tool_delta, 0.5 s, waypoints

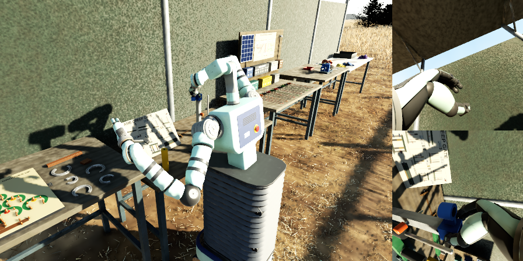R 1 453 1574, 44 76 47, -73 0 68, 30, tips 13 16 105, 20 59 106, 6 59 105. L -365 429 1021, -42 22 88, 41 91 -3, 33, tips 13 -17 104, 20 -62 105, 6 -62 105. Base. Camera 883, -1 41 91, 100 2 0

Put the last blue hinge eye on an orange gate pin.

R522501527500500500486t501517496i499491498m500492498 L500500500500500500501t500500500i500501500 B500500500
